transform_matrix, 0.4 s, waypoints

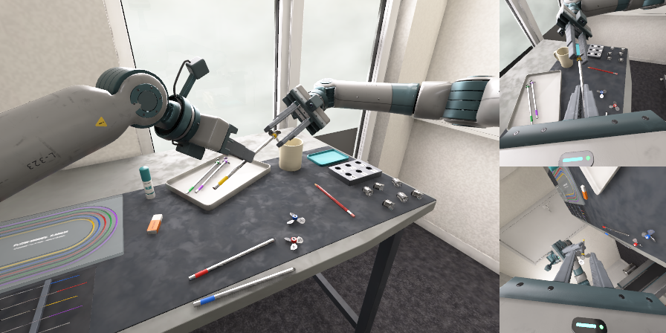R 629 -205 201, -24 95 -21, -64 -32 -70, 35. L 602 -98 188, 18 -78 -60, -97 -25 3, 7. Camera 197 164 409, 74 -49 -46, -57 -82 -3
right matrix: 0.731 -0.638 -0.243 0.629 0.038 -0.318 0.947 -0.205 -0.682 -0.702 -0.208 0.201; gripper: 0.035
left matrix: 0.173 -0.969 0.177 0.602 -0.580 -0.245 -0.777 -0.098 0.796 0.032 -0.604 0.188; gripper: 0.007

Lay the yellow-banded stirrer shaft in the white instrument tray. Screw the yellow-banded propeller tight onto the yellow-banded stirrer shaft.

right matrix: -0.227 -0.943 -0.245 0.629 -0.256 -0.186 0.949 -0.205 -0.940 0.278 -0.199 0.200; gripper: 0.029
left matrix: 0.171 -0.970 0.175 0.601 -0.579 -0.242 -0.779 -0.098 0.797 0.032 -0.603 0.188; gripper: 0.000
